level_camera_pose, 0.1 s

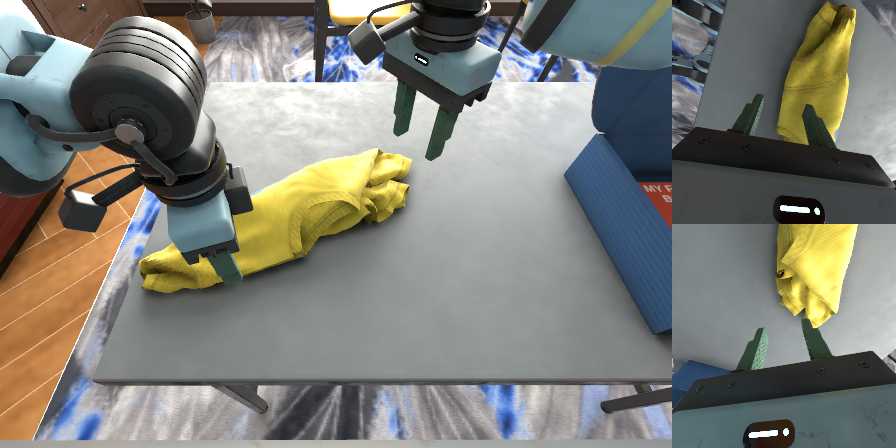R 104 274 333, 1 100 -1, -60 1 80, 48. L -130 336 201, -1 100 -1, -33 0 94, 55. Base. Head 0 54. Camera 414, 0 81 58, 100 0 0
R526569333501600499440501580048 L467584300499600499467500594055 B500500500 E500500

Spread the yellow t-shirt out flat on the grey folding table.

R523571335501600500430501571048 L469585300499600500466500594055
